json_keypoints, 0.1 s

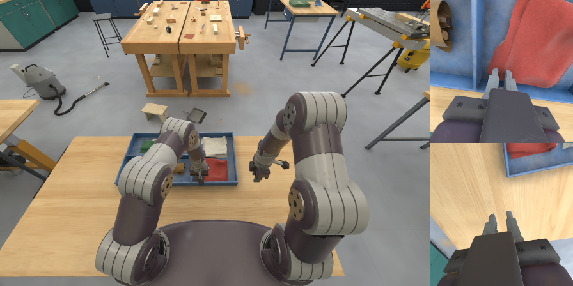R 369 -190 986, 1 0 -100, 100 1 1, 24. L 437 77 835, 0 -1 -100, 0 -100 1, 16. Base. Head 0 52. Camera 18 -1 1689, 61 0 -79, 0 -100 0
{"right": {"points": [368.3, -189.6, 1106.2, 347.2, -189.9, 986.0, 391.5, -189.6, 986.4]}, "left": {"points": [437.5, 77.8, 955.0, 437.3, 58.9, 835.2, 437.3, 95.0, 834.9]}, "base": [0.0, 0.0, 0.000], "head": [0.000, 0.909]}

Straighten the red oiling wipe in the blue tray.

{"right": {"points": [368.2, -189.7, 1106.2, 347.1, -190.0, 986.0, 391.4, -189.7, 986.4]}, "left": {"points": [437.6, 80.4, 967.2, 437.1, 61.6, 847.3, 437.4, 97.7, 847.1]}, "base": [-0.1, -0.1, 0.000]}
